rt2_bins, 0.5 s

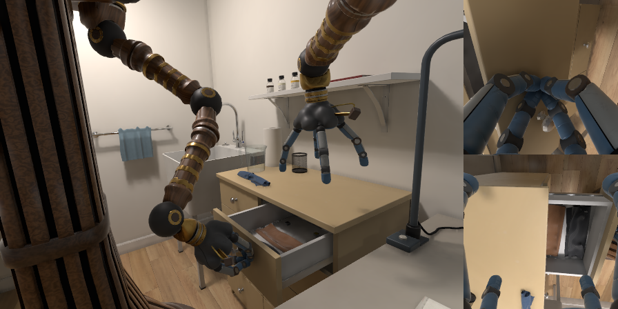R 547 -332 326, 10 0 -99, -70 71 -7, 195, tips 0 -110 178, 110 0 178, 0 110 178, -110 0 178. L 320 -245 64, 74 0 -67, -48 -70 -53, 1, tips 0 10 179, 12 0 178, 0 -10 179, -13 0 179. Base. Camera 0 -781 494, 48 86 -18, 86 -50 -7

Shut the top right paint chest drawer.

0 128 128 128 128 128 128 0 128 128 128 128 128 128 128 128 128 128 128 128 163 128 128 129 120 129 255 128 129 128 128 128 128 128 128 128 128 128 128 128 128 128
